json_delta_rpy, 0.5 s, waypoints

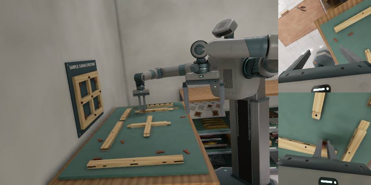R 503 -472 894, 1 0 -100, 89 -46 1, 19. L 609 309 1055, 0 0 -100, 60 -80 0, 128. Base. Camera 1216 934 1314, -44 -88 -17, -88 46 -12

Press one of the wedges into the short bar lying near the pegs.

{"right": {"position": {"x": 0.0, "y": 0.4, "z": -5.4}, "rotation": {"roll": 0.0, "pitch": 0.1, "yaw": 0.1}, "grip": 0.00}, "left": {"position": {"x": 0.4, "y": 0.1, "z": -0.3}}, "base": {"forward": 0.1, "left": 0.2, "turn_left": 0.0}}
